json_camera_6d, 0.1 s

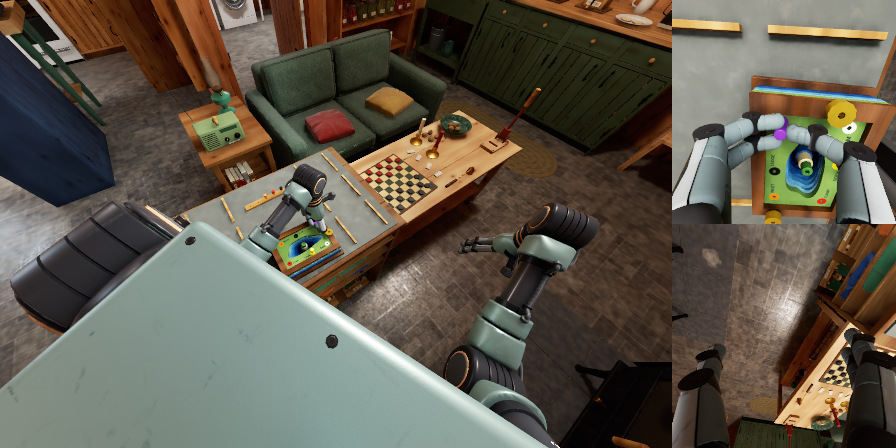R 427 100 621, 8 41 91, -85 -45 28, 126, tips 0 -75 146, 12 74 147, -12 74 147. L -71 6 804, 0 53 85, 56 70 -44, 1, tips 0 10 129, 12 -8 131, -12 -9 130. Base. Head 32 58. Camera 757, 0 -53 -85
{"right": {"position": [0.427, 0.100, 0.621], "rotation": [-0.525, 0.793, -0.309, -0.847, -0.452, 0.280], "gripper": 0.126, "thumb": [0.000, -0.075, 0.146], "index": [0.012, 0.074, 0.147], "middle": [-0.012, 0.074, 0.147]}, "left": {"position": [-0.071, 0.006, 0.804], "rotation": [0.831, -0.472, 0.294, 0.557, 0.704, -0.441], "gripper": 0.001, "thumb": [0.000, 0.010, 0.129], "index": [0.012, -0.008, 0.131], "middle": [-0.012, -0.009, 0.130]}, "base": [0.000, 0.000, 0.000], "head": [0.560, 1.014]}

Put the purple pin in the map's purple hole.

{"right": {"position": [0.427, 0.100, 0.621], "rotation": [-0.525, 0.793, -0.308, -0.847, -0.452, 0.280], "gripper": 0.126, "thumb": [0.000, -0.075, 0.146], "index": [0.012, 0.074, 0.147], "middle": [-0.012, 0.074, 0.147]}, "left": {"position": [-0.071, 0.007, 0.805], "rotation": [0.831, -0.473, 0.294, 0.557, 0.704, -0.441], "gripper": 0.001, "thumb": [0.000, 0.010, 0.129], "index": [0.012, -0.008, 0.131], "middle": [-0.012, -0.009, 0.130]}, "base": [0.000, 0.000, 0.000], "head": [0.560, 1.014]}
